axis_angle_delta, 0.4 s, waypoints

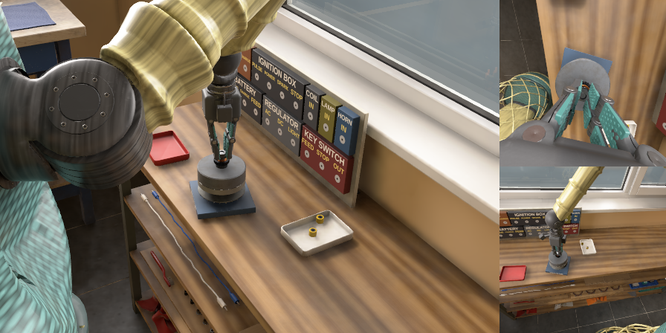R 652 -357 150, 0 0 -100, 20 -98 0, 15. Base. Camera -564 -397 898, 84 -2 -55, -1 -100 2

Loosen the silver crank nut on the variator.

position: 0.0 0.0 0.0; rotation: 0.73 0.19 -0.66 0.2; gripper: 2.9
